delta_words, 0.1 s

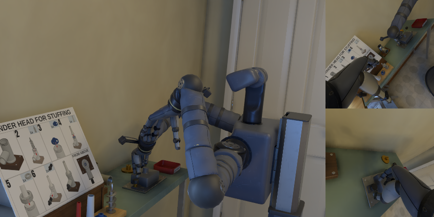R -71 596 1640, 0 100 0, -30 0 96, 21, tips 15 22 124, 15 72 125, 7 43 74, -10 40 66, -21 39 60. L 28 352 1277, 0 100 0, 71 0 -70, 96, tips 15 12 123, 21 -106 124, 4 -106 125, -13 -107 122, -28 -104 102. Base. Camera 669, 1 19 98, 100 -7 0

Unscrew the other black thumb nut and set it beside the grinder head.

R down 16 tipnear 1 close 1t500501500i500498500m500500500r500500500l500500500 L right 0 B500500500
